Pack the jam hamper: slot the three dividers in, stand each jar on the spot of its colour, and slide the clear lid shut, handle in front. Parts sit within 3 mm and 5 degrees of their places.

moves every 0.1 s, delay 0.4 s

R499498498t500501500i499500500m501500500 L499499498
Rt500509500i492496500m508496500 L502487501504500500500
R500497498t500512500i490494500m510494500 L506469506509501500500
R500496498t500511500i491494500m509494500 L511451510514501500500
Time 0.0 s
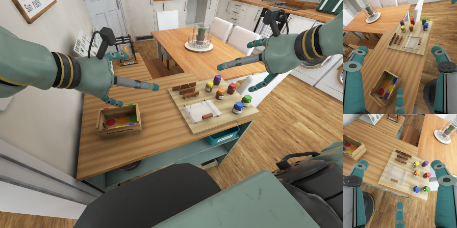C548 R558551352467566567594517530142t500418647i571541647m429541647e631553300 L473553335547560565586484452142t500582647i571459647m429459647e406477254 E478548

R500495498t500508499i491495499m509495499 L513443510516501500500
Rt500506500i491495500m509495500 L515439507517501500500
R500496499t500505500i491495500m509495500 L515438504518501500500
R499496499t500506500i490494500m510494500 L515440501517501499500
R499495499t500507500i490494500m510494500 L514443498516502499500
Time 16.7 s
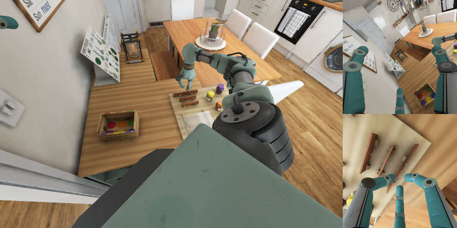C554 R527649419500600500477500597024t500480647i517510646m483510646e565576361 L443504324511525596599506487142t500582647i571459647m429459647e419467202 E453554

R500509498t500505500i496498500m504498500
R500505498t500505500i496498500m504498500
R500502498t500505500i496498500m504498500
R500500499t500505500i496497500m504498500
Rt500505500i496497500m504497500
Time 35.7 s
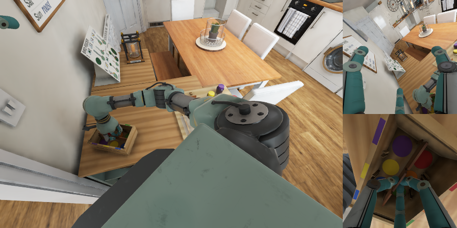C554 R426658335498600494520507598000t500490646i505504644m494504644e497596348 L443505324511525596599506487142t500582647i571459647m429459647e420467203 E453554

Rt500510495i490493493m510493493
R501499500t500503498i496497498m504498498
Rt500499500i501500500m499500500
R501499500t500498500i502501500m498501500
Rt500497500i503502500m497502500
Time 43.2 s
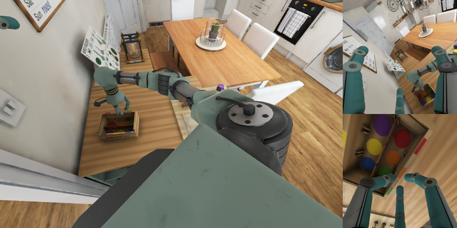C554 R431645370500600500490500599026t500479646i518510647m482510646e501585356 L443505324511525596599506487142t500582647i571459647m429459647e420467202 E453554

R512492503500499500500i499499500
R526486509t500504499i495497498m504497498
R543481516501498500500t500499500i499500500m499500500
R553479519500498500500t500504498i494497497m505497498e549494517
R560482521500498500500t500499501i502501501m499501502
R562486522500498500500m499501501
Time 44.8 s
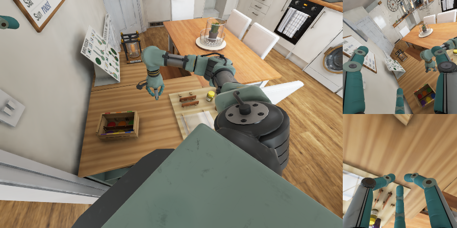C554 R483635389500600501483499598024t500480647i517510647m483510646e550576365 L443505324511525596599506487142t500582647i571459647m429459647e419467202 E453554

R558518521500498500500
R555521520500498500500
R545520516501498500500
R533515511
R518508505
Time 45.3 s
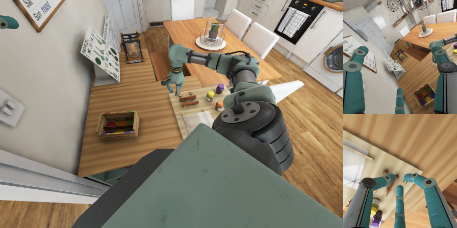C554 R511639399500600500480500598024t500480647i517510647m483510646e570572360 L443504324511525596599506487142t500582647i571459647m429459647e419467202 E453554

R508502501
hold
R500498499500500499500
hold
hold
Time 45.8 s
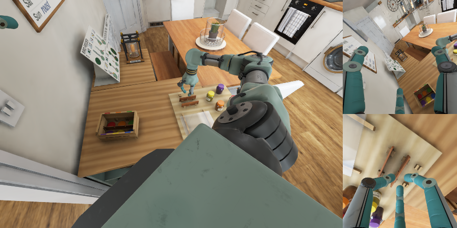C554 R530647407499600501477499597024t500480647i517510647m483510646e578570357 L443504324511525596599506487142t500582647i571459647m429459647e419467202 E453554

R500505498500499500500
R499512499
R499520499
R499521499t500505500i496498500m503498500
R500517498500500500500m508495500
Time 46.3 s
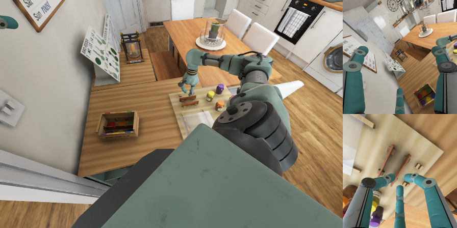C554 R530647407500600501477499597024t500480647i517510647m483510646e578571357 L443504324511525596599506487142t500582647i571459647m429459647e419467202 E453554

R500511498t500505500i496497500m508495500
R501506498t500505500i495497500m504497500
R500503498t500505500m503498500
R500500499t500503498i496498498m504498498
Rt500510494i487493492m514492492
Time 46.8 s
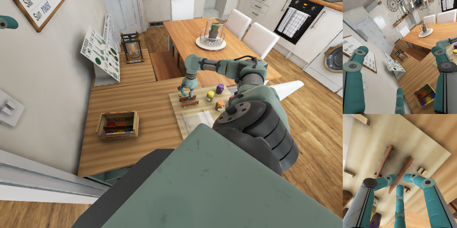C554 R530655407500600500476500597018t500483647i515509647m485509647e575575357 L443504324511525596599506487142t500582647i571459647m429459647e419467202 E453554

R500498499t500516490i480488486m521487485
Rt500518490i481488486m520487485
Rt500520488i479487483m522486482
Rt500519489
R500495498t500518489i480488484
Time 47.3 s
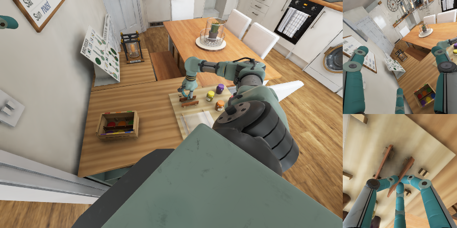C554 R530657407500600500476500597004t500488646i508505645m493505645e575576357 L443504324511525596599506487142t500582647i571459647m429459647e419467202 E453554

R500490498m521486483
R500483499i481488485
R500477499m520487484
R501474499t500517490
R500474498
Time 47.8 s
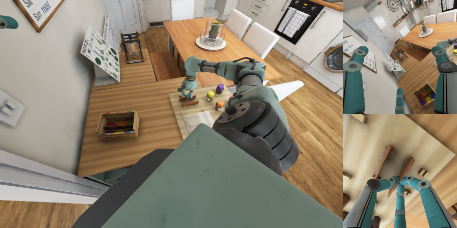C554 R530657407500600500476500597000t500490645i506504644m495504644e575576357 L443504324511525596599506487142t500582647i571459647m429459647e419467202 E453554

R500481498
hold
Ri482488486
hold
hold
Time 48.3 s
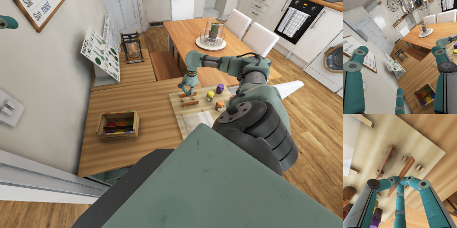C554 R530648407500600500476500597000t500490645i506504644m495504644e577571357 L443504324511525596599506487142t500582647i571459647m429459647e419467202 E453554

R499485498
R495471496500499500500
R485464490500494500500
R473469482500488500500
R461480475500482500500
R453489471500479500500
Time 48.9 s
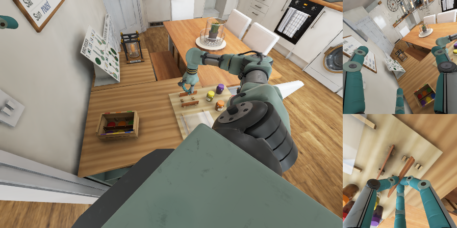C554 R530645407500600500476500597000t500490645i506504644m495504644e578570357 L443504324511525596599506487142t500582647i571459647m429459647e419467202 E453554

R450496469500478500500m519487485
R449498469500478500500
R449498469500478500500
R449497468500478500500
R449498468499478500500
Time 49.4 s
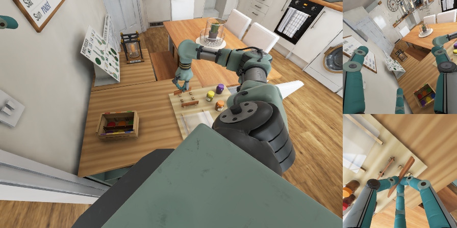C554 R517634400500600500458500591000t500490645i506504644m495504644e575569359 L443504324511525596599506487142t500582647i571459647m429459647e419467202 E453554

R449498468500478500500
R449499469500478500500
R449499468500478500500
R449500468500478500500e451515501
R449500468500478500500e450516498
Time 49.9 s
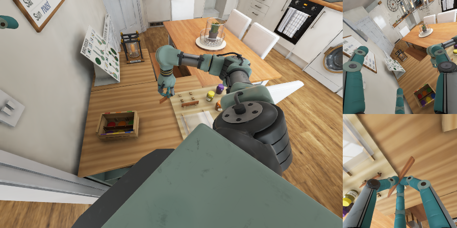C554 R494634386500600500430500571000t500490645i506504644m495504644e560576363 L443504324511525596599506487142t500582647i571459647m429459647e419467202 E453554

R449501468500478501500
R449501468500478501500
R448501468500479500500
R448501469500479500500
R450501469500479500500e446510485
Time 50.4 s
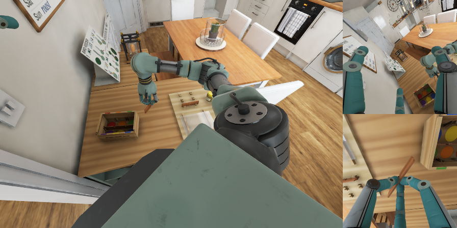C554 R470634372500600500409500542000t500490645i506504644m495504644e540582364 L443504324511525596599506487142t500582647i571459647m429459647e420467202 E453554

R454501471501480501500
R462501476501483501500
R472500482500487500500
R485500489500492500500
hold
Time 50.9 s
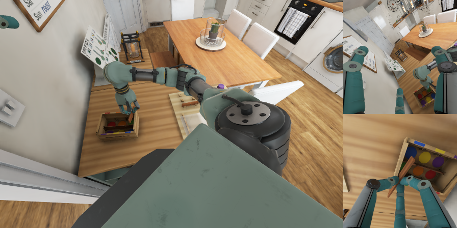C554 R447636359500600499400500510000t500490645i506504644m495504644e517586361 L443504324511525596599506487142t500582647i571459647m429459647e420467202 E453554

hold
R501498499
hold
hold
R500500500502501498500
